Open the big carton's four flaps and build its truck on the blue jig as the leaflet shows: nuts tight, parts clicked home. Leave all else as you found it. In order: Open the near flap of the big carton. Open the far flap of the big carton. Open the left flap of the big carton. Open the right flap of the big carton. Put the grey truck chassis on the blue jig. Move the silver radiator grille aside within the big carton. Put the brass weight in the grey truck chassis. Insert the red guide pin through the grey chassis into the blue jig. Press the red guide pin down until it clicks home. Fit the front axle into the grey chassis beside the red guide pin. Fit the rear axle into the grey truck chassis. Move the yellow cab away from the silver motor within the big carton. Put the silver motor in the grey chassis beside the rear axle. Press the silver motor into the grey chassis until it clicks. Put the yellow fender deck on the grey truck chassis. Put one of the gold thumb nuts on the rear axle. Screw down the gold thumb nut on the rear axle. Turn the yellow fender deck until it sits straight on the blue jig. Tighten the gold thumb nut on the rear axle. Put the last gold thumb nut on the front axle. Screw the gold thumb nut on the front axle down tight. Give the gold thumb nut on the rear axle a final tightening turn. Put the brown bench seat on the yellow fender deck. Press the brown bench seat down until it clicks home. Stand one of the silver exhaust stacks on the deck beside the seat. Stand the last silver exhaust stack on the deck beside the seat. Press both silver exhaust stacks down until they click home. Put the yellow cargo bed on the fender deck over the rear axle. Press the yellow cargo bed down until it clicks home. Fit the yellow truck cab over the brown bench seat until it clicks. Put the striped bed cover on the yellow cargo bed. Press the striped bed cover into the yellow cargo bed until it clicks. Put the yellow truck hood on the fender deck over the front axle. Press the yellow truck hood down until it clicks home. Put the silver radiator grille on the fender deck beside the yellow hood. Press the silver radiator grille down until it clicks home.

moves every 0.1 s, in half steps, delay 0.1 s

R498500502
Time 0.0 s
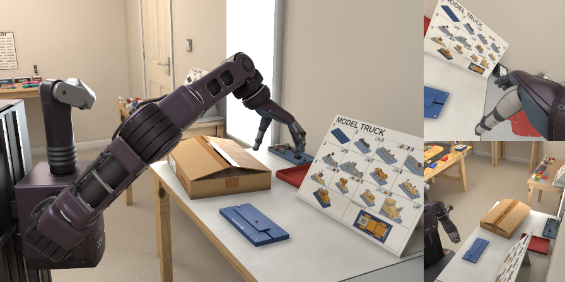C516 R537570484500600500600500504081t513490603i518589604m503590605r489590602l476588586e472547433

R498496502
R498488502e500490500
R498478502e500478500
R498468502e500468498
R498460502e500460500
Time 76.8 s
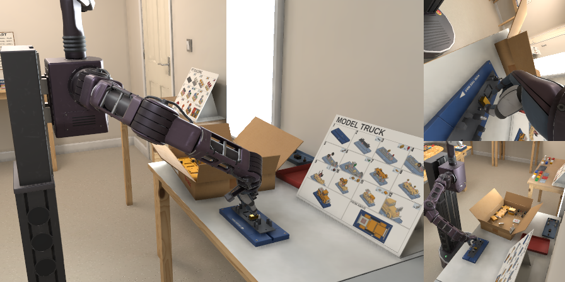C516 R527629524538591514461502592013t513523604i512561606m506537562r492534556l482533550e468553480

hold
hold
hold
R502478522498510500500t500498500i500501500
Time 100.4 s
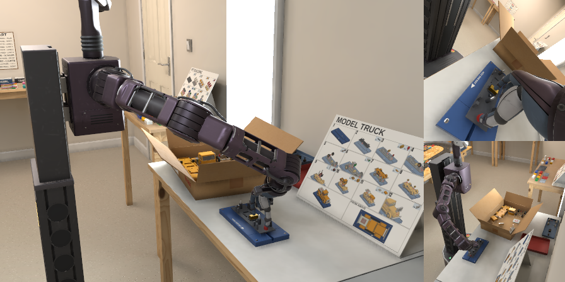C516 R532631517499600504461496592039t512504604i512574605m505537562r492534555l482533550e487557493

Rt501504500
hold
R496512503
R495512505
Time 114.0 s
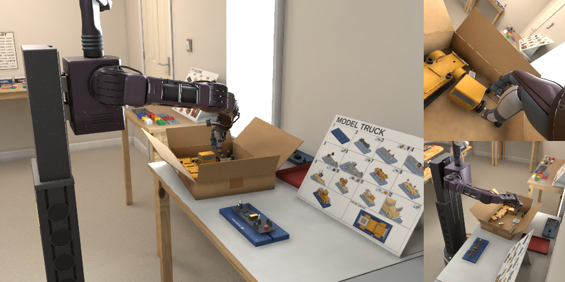C516 R507625659500600500470500595041t513512605i520566605m505566605r492534555l482533550e502558577

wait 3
R498500498
hold
R498500498
hold
hold
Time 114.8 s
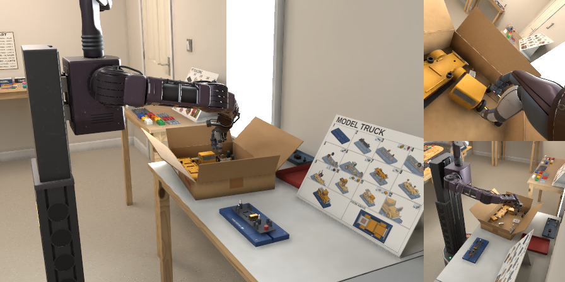C516 R507625659500600500470500595041t513512605i520566605m505566605r492534555l482533550e502558577

hold
R498504500
R500510500
R500518500
R500526500
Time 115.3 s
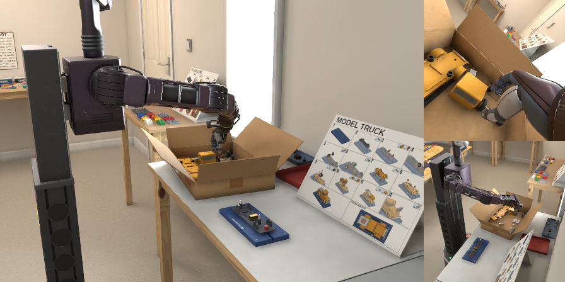C516 R507627659500600500470500595041t513512605i520566605m505566605r492534555l482533550e502559577

R498530500502500498500
R498532500
R498530500
R498526500
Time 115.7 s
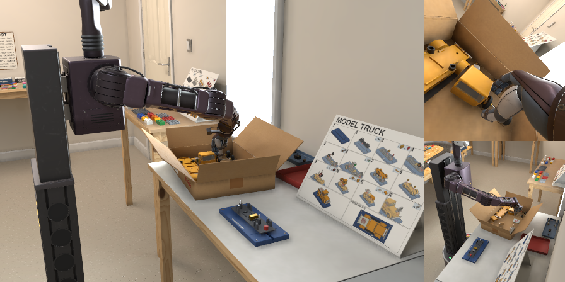C516 R507633659501600500470500595041t513512605i520566605m505566605r492534555l482533550e500564578

R496514501
hold
hold
hold
Rt500506500i500495500m500495500
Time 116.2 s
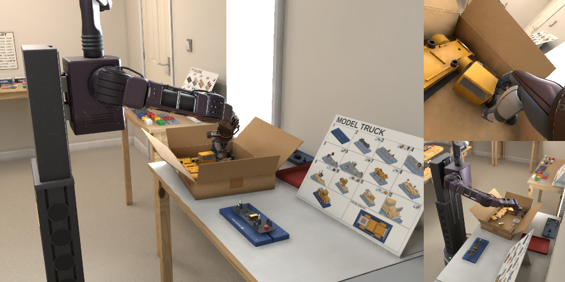C516 R507636659501600500470500595041t513512605i520566605m505566605r492534555l482533550e499567578

hold
Rt500506500m500495500
Rt500505500i500496500m500495500
Rt500505500i500496500m500495500
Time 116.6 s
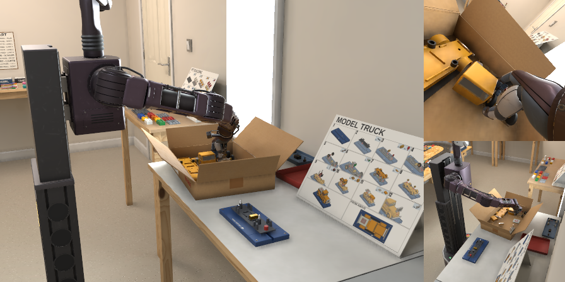C516 R507636659501600500470500595031t513518605i520561605m505561605r492534555l482533550e499567578

Rt500505500i500496500m500495500
Rt500500499i500496501m501500500
Ri500496500
Ri500495500m500501499
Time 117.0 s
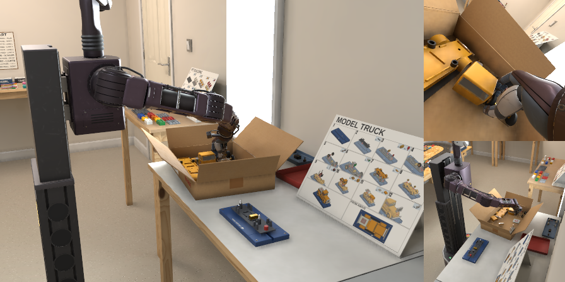C516 R507636659501600501470500595026t513519605i520557606m505559606r492534555l482533550e499567578

Rt500502500i500498500m500498500
Rt500507499i500497499m499496499r500500499l500500499
Rt500506499i500499499r500500498l501500498
hold
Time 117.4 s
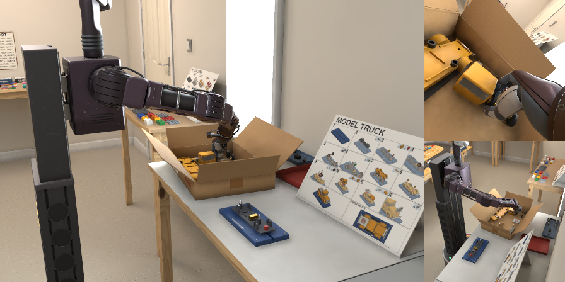C516 R507636659501600500470500595024t513520604i520554605m505559606r492534555l482533550e499567578

Rm500496499r500500497l501500498
Rt500503500
Rl500500498
hold
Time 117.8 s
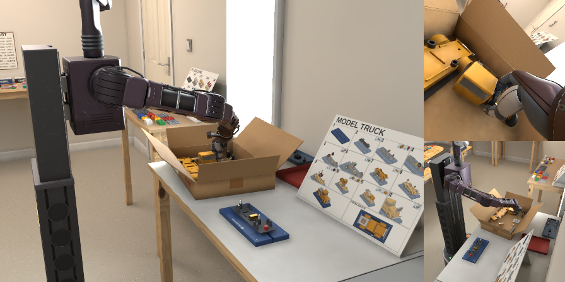C516 R507636659501600500470500595023t513521604i520553605m505559606r492534552l483533547e499567578

hold
R500466498t499505499i500499500m500496499r500501499l500501499
R499434494e524448486
R500416480t499506499r500501499e531432468
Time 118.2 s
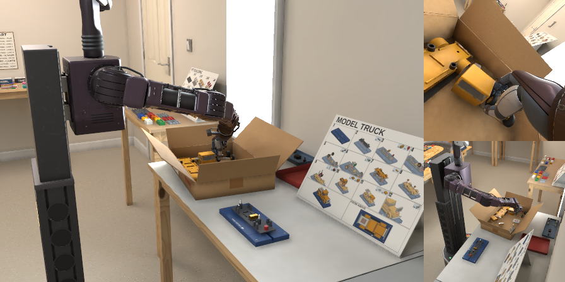C516 R507631659501600501470500595022t513521604i520553605m505559606r492534551l482533546e500565578

R503416461498500502500i500499500m500495499r500501499e530432452
R509428433498498502500t500506499i500499500m500495498r500501498l500500499e530444428
R511446411t500507499i500498500m500494498e527454412
R512458398499498504500t500508498m500493498r500501498l500501498e523466399
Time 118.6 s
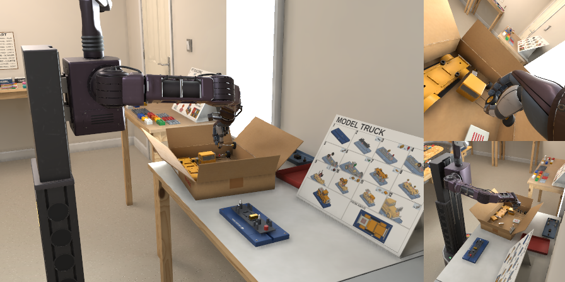C516 R509616649500600500470500595021t513522604i520552605m505559606r492535550l482534545e506551568

R511464392499498504500r500501498e516472396
R511468390499496504500t500508498i499498500m500492498e508484393
R511464392e498482395
R511468392496498503500
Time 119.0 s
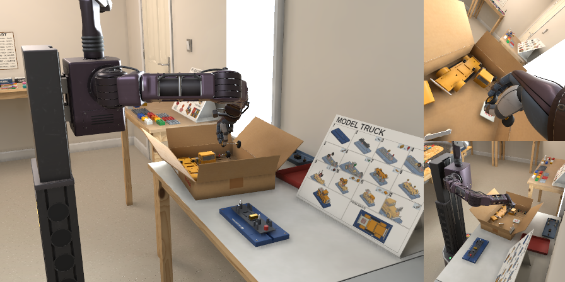C516 R512608626498600500468499595019t513523604i519550605m505559606r492536548l482535543e509545546

R513468392496498503500
R513468392499496504500e477488403
R513468390
R511470392498498502500
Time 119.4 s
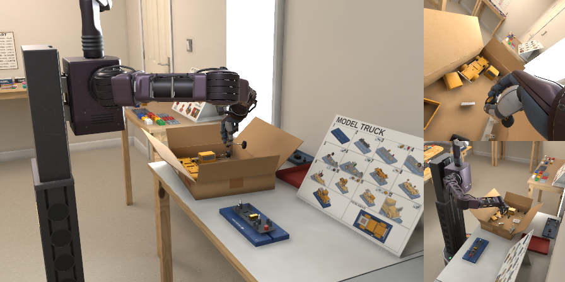C516 R515602604497600500467499594018t513523604i519549605m505558606r492536548l482535543e506542525

R513474390496498503500
R513482390497496505500
R513492388t498508498r500500499l500500499e457500430
R515502388498498502500
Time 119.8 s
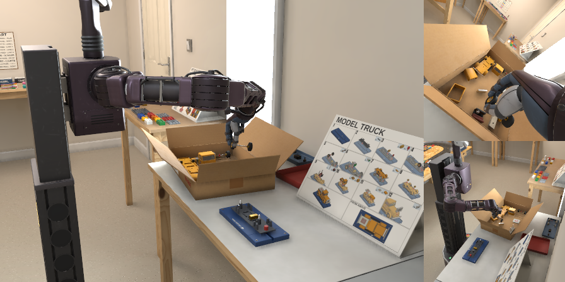C516 R518597581495600499465499594018t513523604i519549605m505558606r492536548l482535543e499542507

R515508388498498502500
R515518390496496503500
R513528390496496503500
R514536394498498502500
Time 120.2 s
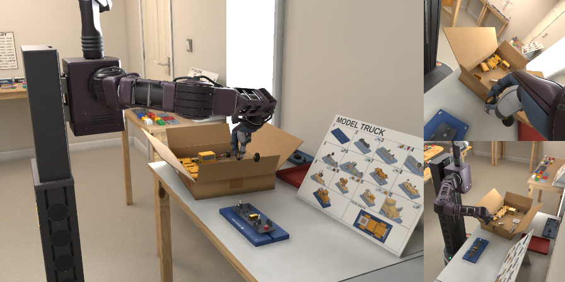C516 R521600558493600498463500593018t512523604i519549605m505558606r492536547l482535542e490544494

R514542394498498502500
R514544396496498503500
R512544398496498503500
R512546398498498502500e495504493
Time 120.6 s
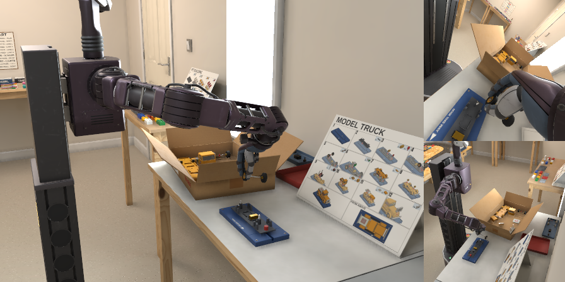C516 R524608536491600497462499593018t512523604i519549605m505558606r492536547l482535542e483547488

R512546398498498502500e498504500
R512544407e509506506
R508546421496498503500e519502517
R506544452e524504522
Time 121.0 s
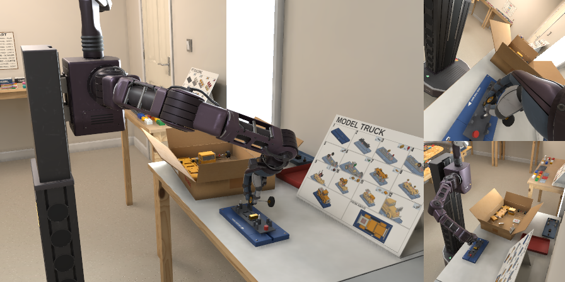C516 R527618516489599497462499592018t512523604i519549605m505558606r492536547l482535542e483548488

R503540481e518506519
R500526500e510506512
R498510502500500498500e505508503
Re500506498
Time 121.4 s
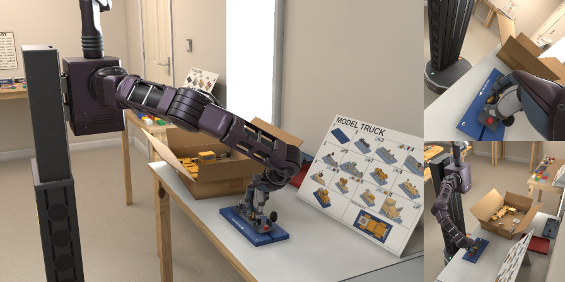C516 R527625511489599496461499592018t512523604i519549605m505558606r492536547l482535542e487549492

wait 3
R498500502
hold
hold
R498498502
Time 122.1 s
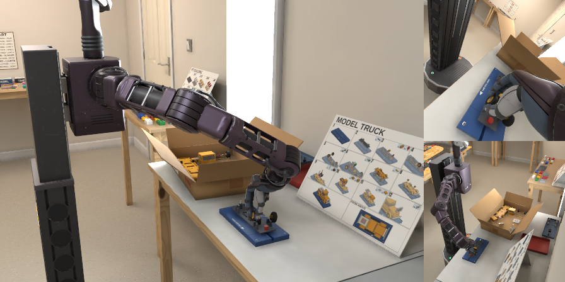C516 R527625511489599496461500592018t512523604i519549605m505558606r492536547l482535542e486550491

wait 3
R498498502t500507499m500491497
hold
hold
R496498501503496491500
R496496499505492485500
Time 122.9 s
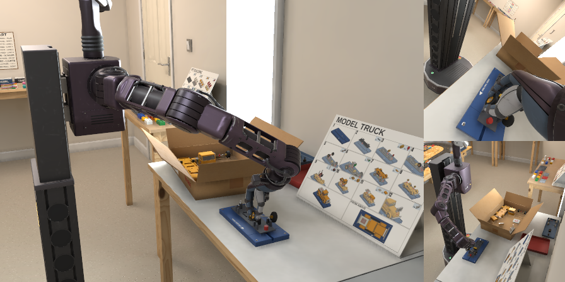C516 R527625511489599496461500592019t512522605i519549605m505558606r492536547l482535542e486550491

R494496499507490483500t500509498m500492497
R494496499505492485500
hold
R498498500501498496500
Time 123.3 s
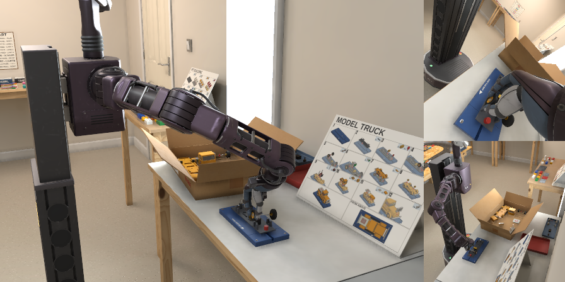C516 R527625511500600500456500590018t513522605i519549605m506558606r492536547l482535542e482549487

hold
hold
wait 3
R500500500
R500502500502500502500
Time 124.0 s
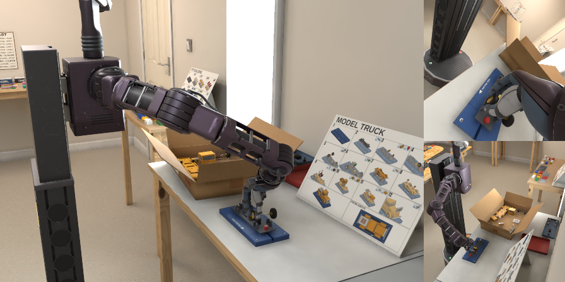C516 R527625511502600500455501589018t513522605i519549605m506558606r492536547l482535542e482549487

R498506502
R498506502i501501500
R498504500
R496502501
